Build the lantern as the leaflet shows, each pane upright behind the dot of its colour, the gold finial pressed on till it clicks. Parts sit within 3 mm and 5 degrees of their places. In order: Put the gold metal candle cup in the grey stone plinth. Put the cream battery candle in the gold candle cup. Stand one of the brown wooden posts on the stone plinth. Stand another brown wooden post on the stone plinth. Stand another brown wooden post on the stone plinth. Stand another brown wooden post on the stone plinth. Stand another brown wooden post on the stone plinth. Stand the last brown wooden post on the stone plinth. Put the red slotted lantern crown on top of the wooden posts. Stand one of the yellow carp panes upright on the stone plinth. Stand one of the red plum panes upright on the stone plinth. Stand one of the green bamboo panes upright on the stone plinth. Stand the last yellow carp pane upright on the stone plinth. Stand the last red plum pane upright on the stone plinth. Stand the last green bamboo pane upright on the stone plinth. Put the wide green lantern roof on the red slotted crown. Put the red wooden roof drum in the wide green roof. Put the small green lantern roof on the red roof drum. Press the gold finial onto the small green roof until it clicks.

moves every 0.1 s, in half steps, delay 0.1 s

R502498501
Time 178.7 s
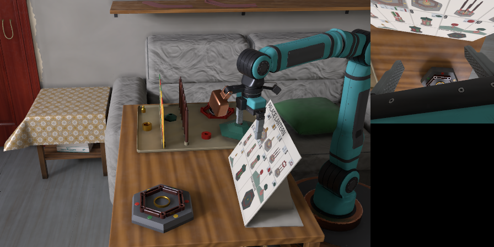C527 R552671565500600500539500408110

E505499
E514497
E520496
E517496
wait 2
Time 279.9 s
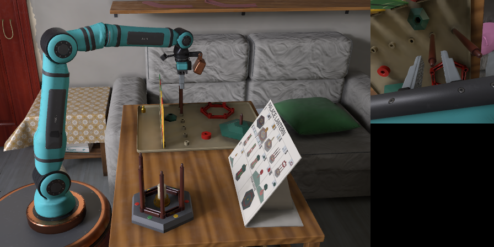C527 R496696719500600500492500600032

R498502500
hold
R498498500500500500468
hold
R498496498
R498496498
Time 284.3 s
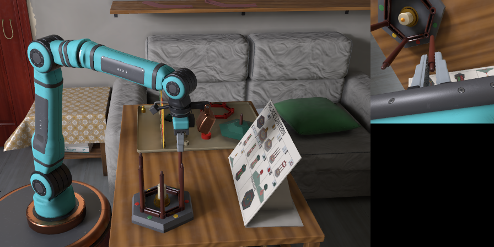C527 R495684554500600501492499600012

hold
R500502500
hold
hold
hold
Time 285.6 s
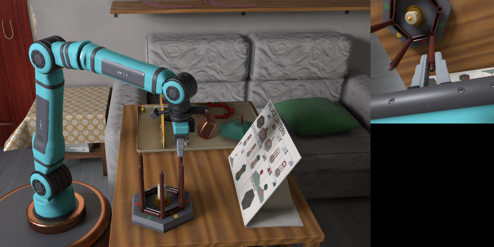C527 R496686551500600500492500600012

hold
R498510502
R498522502
R498530502
R498526502
R498516502
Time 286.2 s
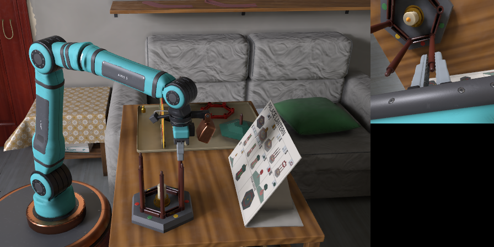C527 R495690551500600500492500600012

hold
hold
R500498502
hold
R500498502500500500514
hold
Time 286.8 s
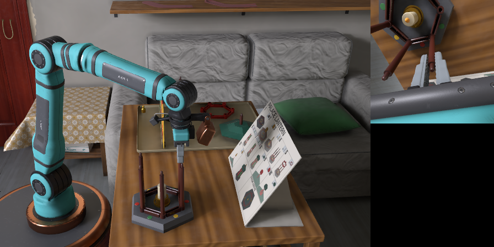C527 R495692551500600500492500600012

hold
R498498502
R498494502
R498474502
R498452502
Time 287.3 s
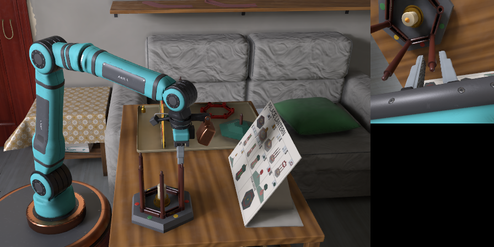C527 R496691551500600500492500600026

R498434504
R499428508
R498428526
R498432548
R497444580
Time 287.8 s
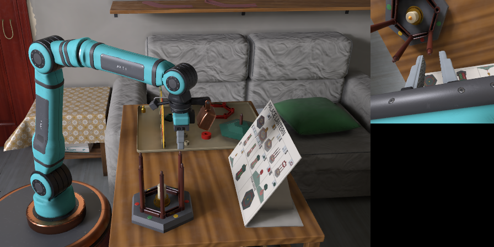C527 R495677553500600500492500600026

R497460606
R498478622
R497490628
R497498628
R497504628
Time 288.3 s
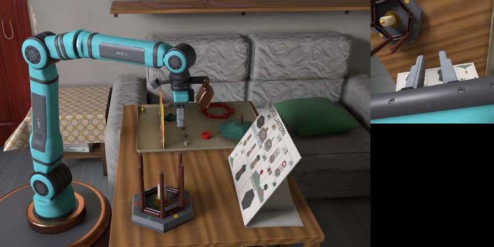C527 R495670579500600500492500600026

R498506626
R498506626502500500506
R498504626
R498506626
R497504628
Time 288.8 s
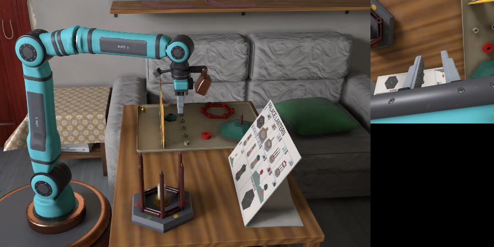C527 R495672608499600500492500600032

R497504628
R500506626
R500506626
R499506626
R498504626
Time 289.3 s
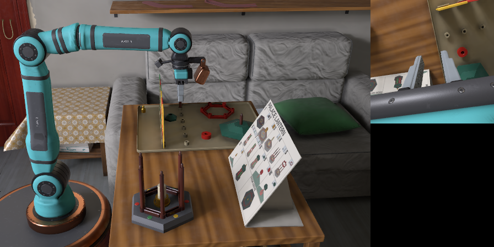C527 R495673638500600500492500600032

R498506626
R497506626
R498506626
R498504626
R498504626
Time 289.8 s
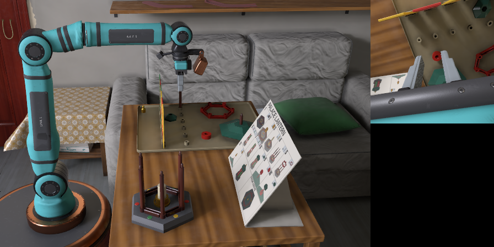C527 R495675667500600499492500600032

R497506626
R499506626
R500506626
R498504626
R497506626
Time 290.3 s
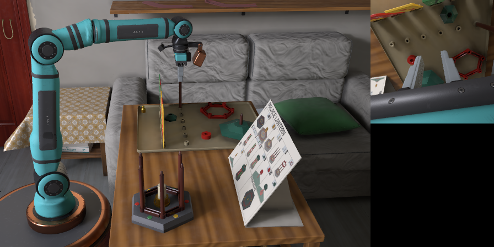C527 R495676697500600499492500600032

R498506624
R500510624
R498516618
R499524610
R499530586
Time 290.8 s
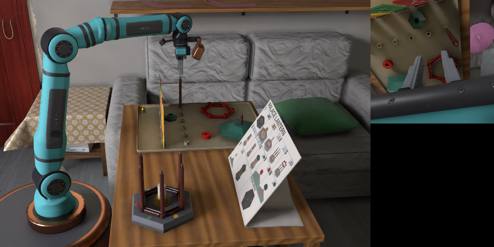C527 R494679726500600500492500600032

R499532562
R497526534
R497518514
R498508502
hold
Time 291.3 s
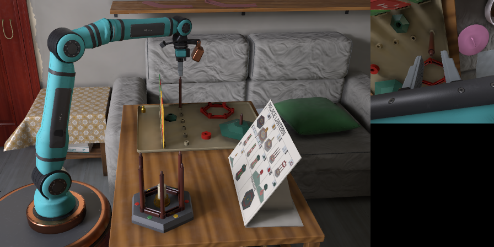C527 R494686737500600500492500600032

hold
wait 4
R496496496
hold
hold
R498498498
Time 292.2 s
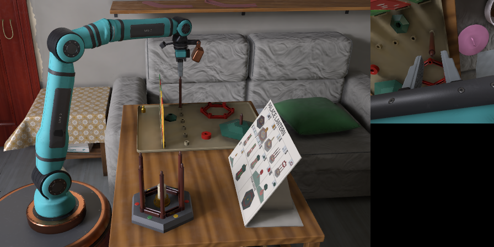C527 R494686736500600500492500600032

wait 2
R498516498
R498534498
R498548498
R498544498
R498536498
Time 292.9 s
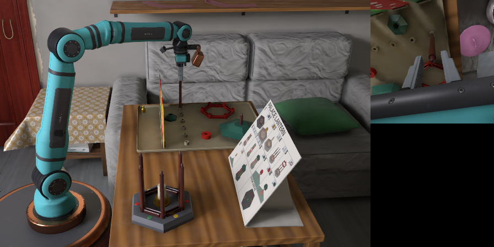C527 R494693736499600500492500600032

R498524498500500498500
R498512500
hold
hold
R498498498500500500468
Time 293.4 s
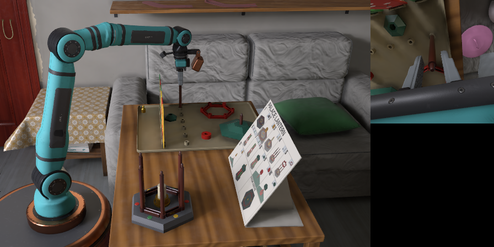C527 R494698736500600500492500600032

hold
hold
hold
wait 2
R496474498
R497454494
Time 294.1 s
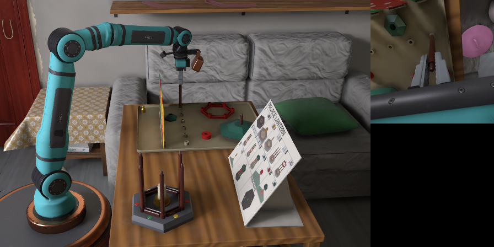C527 R495698736500600500492500600012

R496448476
R494462449
R491474417
R487480393
R486486378
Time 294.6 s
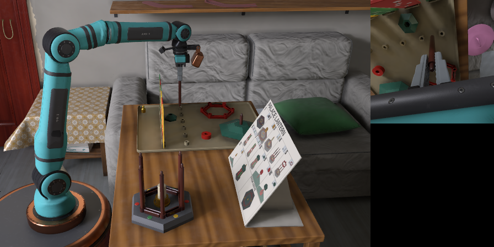C527 R494689726500600500492500600012

R486488374
R486492372
R486492372
R486494372
R488492373
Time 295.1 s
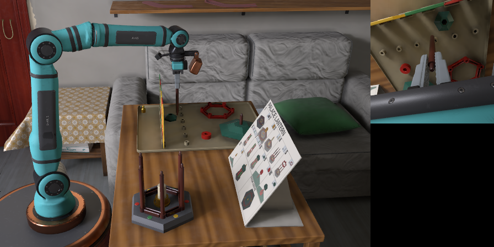C527 R491687696500600501492499600012

R486492372
R486492372
R486494372
R487494370
R487494370
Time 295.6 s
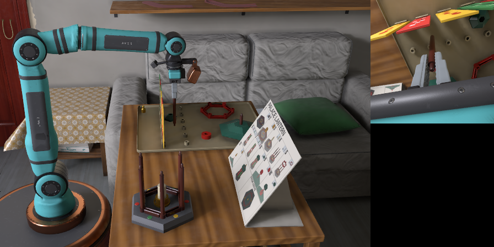C527 R488686667500600501492499600012

R486492372
R488492373
R488492373
R489494371
R486494372
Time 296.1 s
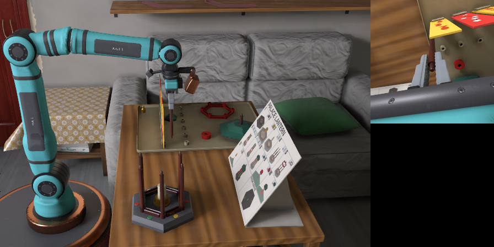C527 R486685637500600501492499600012

R486492372
R486492372
R488492373
R488494373
R488494373
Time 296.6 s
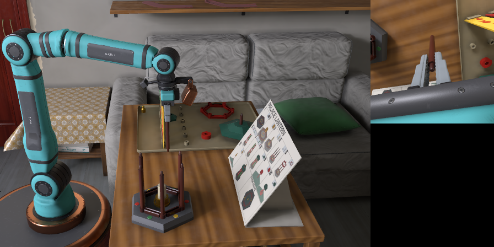C527 R483684608500600501492499600012

R488494373
R488494373
R488494373
R488498377
R490500383
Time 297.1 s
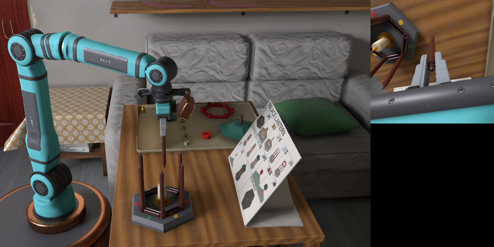C527 R480683578500600501492499600012

R492504403
R492508423
R496510454
R496510476
R499506492
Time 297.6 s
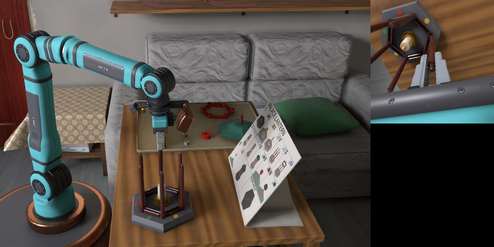C527 R479685560500600501492499600012

hold
hold
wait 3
R498498504
hold
R500498504
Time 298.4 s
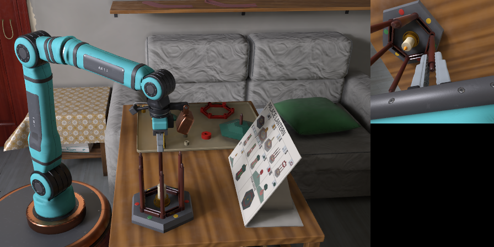C527 R479686559500600500492500600012

hold
hold
hold
R498510502
R498522500
R498530500
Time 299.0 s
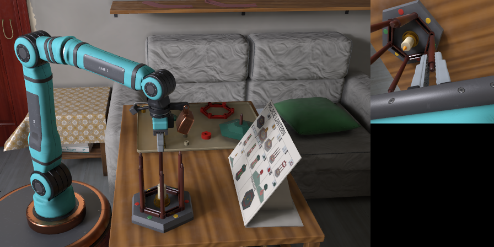C527 R479686559500600500492500600012

R498526502
R498516502
hold
hold
hold
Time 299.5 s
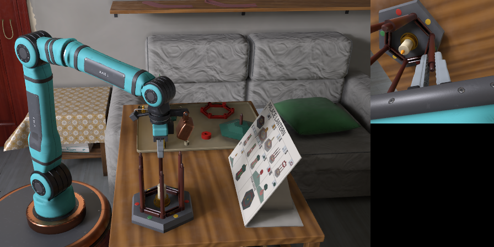C527 R479692559500600500492500600012

R498498502500500500514
hold
hold
hold
R500486502
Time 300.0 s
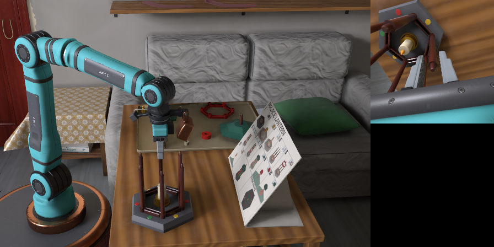C527 R479692559500600500492500600026

R500464502
R500442502
R498432502
R501432512
R510438529
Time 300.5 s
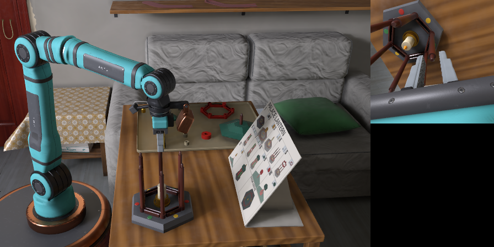C527 R479683559500600500492500600026

R521452556
R531474583
R538498603500502500500
R541516614
R543528616
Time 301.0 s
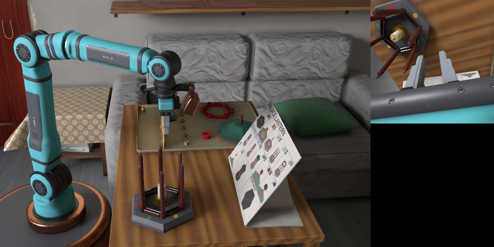C527 R484675573500600500492500600026

R544532614500502498500
R542536611500504498500
R542536613
R543536613502504500503
R542536613
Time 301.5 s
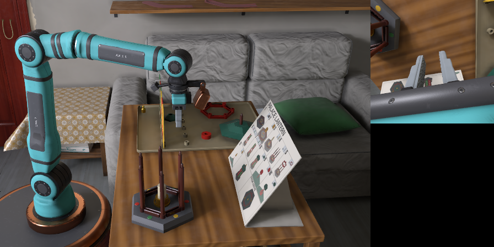C527 R495682599500600499494501600026

R542538612502504498500
R543538612
R543538612
R542536612502502500500
R542536612502504500500
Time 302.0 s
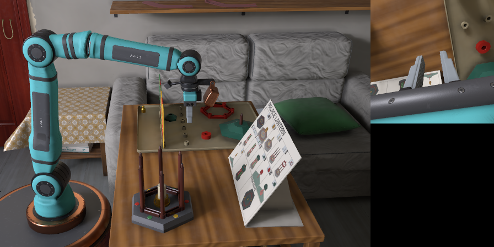C527 R505691625500600499496501600029

R542536611
R543536611502504498500
R544538611
R542538611502504500500
R543538610
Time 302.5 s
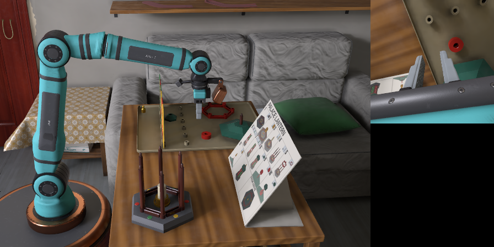C527 R515700651500600500499500600029

R544536610
R542536610500502498500
R542536610500504498500
R542536610
R543536609502504500500
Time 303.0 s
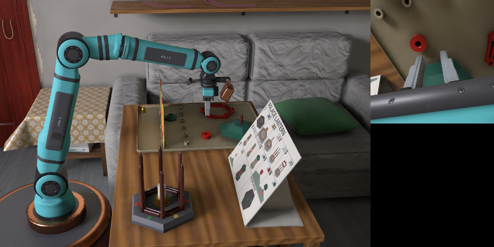C527 R526709677500600499501501600029

R542538609
R540538605
R539538601502502500500
R535536587
R526534571
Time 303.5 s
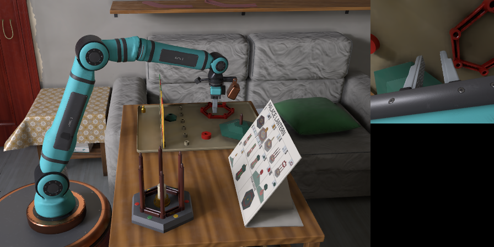C527 R536718703500600499503501600029

R516526545
R507518526
R502510510
hold
hold
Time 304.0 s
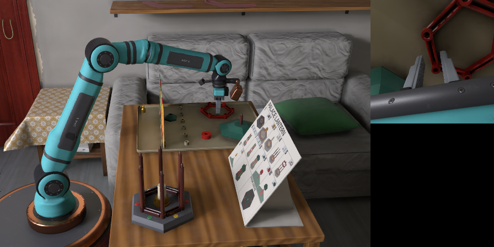C527 R540725713500600500504500600029

hold
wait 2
R498496496
hold
R498496496
hold
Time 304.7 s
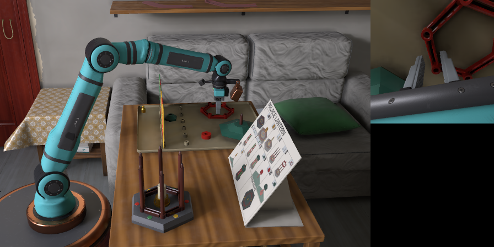C527 R540725713500600500504500600029

hold
R498516498
R496534498
R496540498
R498528498
R498514498
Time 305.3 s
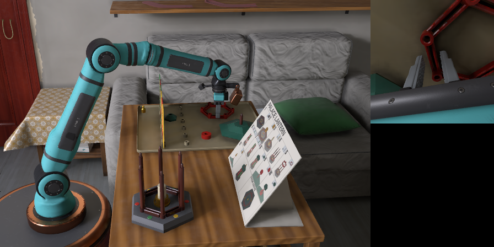C527 R540731713500600500504500600029

hold
hold
R498496500
R498496500500502498471
hold
R498496498500500500500
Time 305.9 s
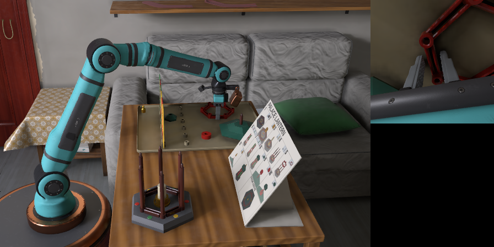C527 R540733713500600500504500600019

hold
hold
hold
R496478496
R496460488
R488446462
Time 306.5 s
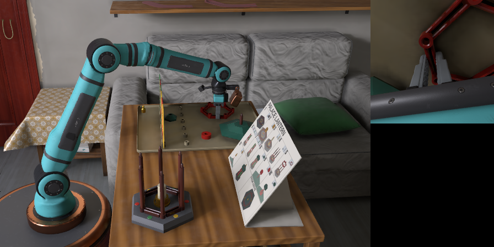C527 R540732713500600500504500600015

R481448435
R472450407500496500500
R468454393500492500500
R468456385500488500500
R468458383500488500500
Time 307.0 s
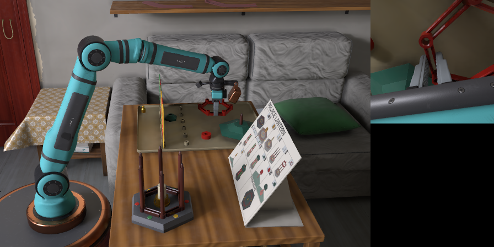C527 R536721697500600500502500600015

R466460382500488500500
R465460383498488500500
R465460382498486500500
R467460384498486500500
R468460383500488500500
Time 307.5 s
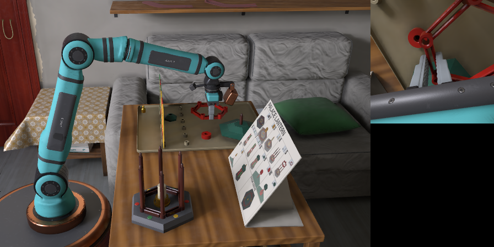C527 R528712670500600500491500600015

R467460382500488500500
R467460381500488500500
R465460382498488500500
R465460383498488500500
R466460381498488500500
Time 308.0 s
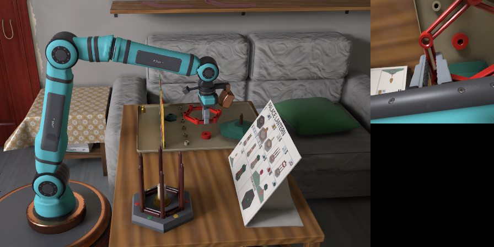C527 R521703643500600501481499598015

R467460383500486500500
R468462382500486500500
R468460382498488500500
R467460383498488501500
R466462383498488501500
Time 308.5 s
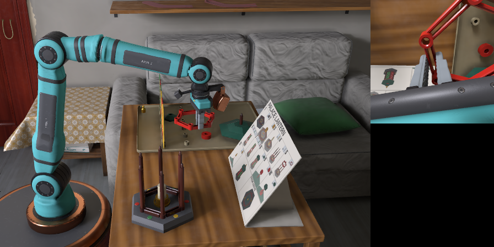C527 R513695615501600501471499596015

R467462382500488500500
R467460383500488500500
R466460383500488500500
R466462384497486501500
R469462383497486501500
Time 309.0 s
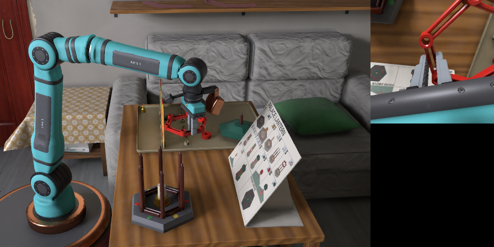C527 R506686588501600501462499592015

R469460383497488501500
R469460383500488500500
R467462383500488500500
R466462383499488502500
R467466381497488501500
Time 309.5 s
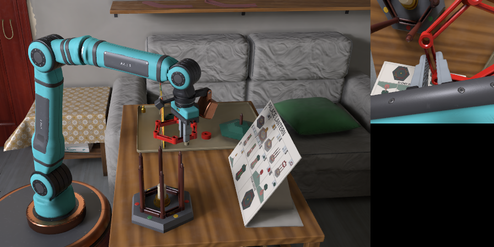C527 R498678560501600501452499588015

R468470383497488501500
R468484385498490499500
R471500396499492502500
R476522423
R486536449499498502500
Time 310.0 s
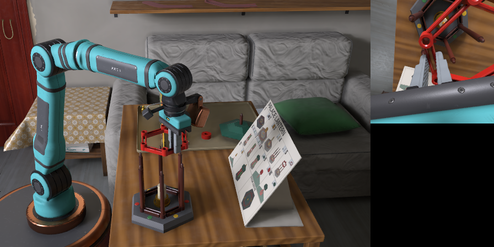C527 R491673533501600501444500583015

R493534478
R497522493
R499508502
hold
R499498502
